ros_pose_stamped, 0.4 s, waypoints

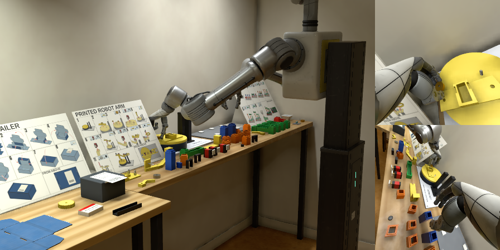R 527 -156 192, 0 0 -100, 67 75 0, 43, tips 14 21 134, 26 80 135, 7 80 135, -11 43 71. L 701 243 86, -1 -1 -100, -98 -21 1, 23, tips 15 -32 134, 25 -71 135, 6 -71 134, -11 -45 64. Base. Camera -759 2057 604, 57 -80 -20, -82 -58 0
right_pose: {position: {x: 0.5271, y: -0.1563, z: 0.1920}, orientation: {x: -0.357, y: -0.934, z: 0.002, w: 0.001}}
right_gripper: {position: 0.0429}
right_thumb: {thumb_x: 0.0137, thumb_y: 0.0209, thumb_z: 0.1343}
right_index: {index_x: 0.0257, index_y: 0.0798, index_z: 0.1350}
right_middle: {middle_x: 0.0073, middle_y: 0.0802, middle_z: 0.1353}
right_ring: {ring_x: -0.0107, ring_y: 0.0434, ring_z: 0.0713}
left_pose: {position: {x: 0.7014, y: 0.2430, z: 0.0862}, orientation: {x: 0.777, y: -0.630, z: 0.001, w: 0.006}}
left_gripper: {position: 0.0234}
left_thumb: {thumb_x: 0.0154, thumb_y: -0.0315, thumb_z: 0.1339}
left_index: {index_x: 0.0252, index_y: -0.0712, index_z: 0.1345}
left_middle: {middle_x: 0.0064, middle_y: -0.0709, middle_z: 0.1345}
left_ring: {ring_x: -0.0109, ring_y: -0.0450, ring_z: 0.0636}
base: {forward: 0.0000, left: 0.0000, turn_left: 0.000}

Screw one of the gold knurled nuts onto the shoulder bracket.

right_pose: {position: {x: 0.5273, y: -0.1569, z: 0.1917}, orientation: {x: -0.354, y: -0.935, z: -0.001, w: 0.001}}
right_gripper: {position: 0.0430}
right_thumb: {thumb_x: 0.0135, thumb_y: 0.0210, thumb_z: 0.1343}
right_index: {index_x: 0.0258, index_y: 0.0799, index_z: 0.1350}
right_middle: {middle_x: 0.0071, middle_y: 0.0811, middle_z: 0.1350}
right_ring: {ring_x: -0.0107, ring_y: 0.0434, ring_z: 0.0714}
left_pose: {position: {x: 0.7028, y: 0.2418, z: 0.0872}, orientation: {x: 0.973, y: -0.233, z: 0.000, w: -0.002}}
left_gripper: {position: 0.0248}
left_thumb: {thumb_x: 0.0154, thumb_y: -0.0301, thumb_z: 0.1340}
left_index: {index_x: 0.0250, index_y: -0.0728, index_z: 0.1354}
left_middle: {middle_x: 0.0064, middle_y: -0.0703, middle_z: 0.1351}
left_ring: {ring_x: -0.0109, ring_y: -0.0430, ring_z: 0.0716}
base: {forward: 0.0003, left: 0.0005, turn_left: 0.000}
